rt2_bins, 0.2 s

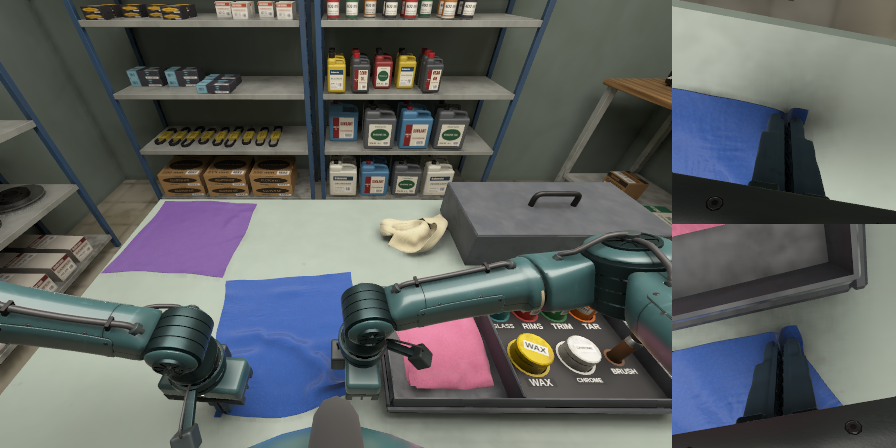R 324 -36 14, 1 2 -100, -100 0 -1, 3. L 288 184 14, 0 0 -100, 7 100 0, 3. Base. Head 0 40. Camera 114 0 545, 77 0 -64, 0 -100 0

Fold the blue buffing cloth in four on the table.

0 123 127 127 127 128 128 226 124 129 127 128 128 128 214 128 128 128 128 128
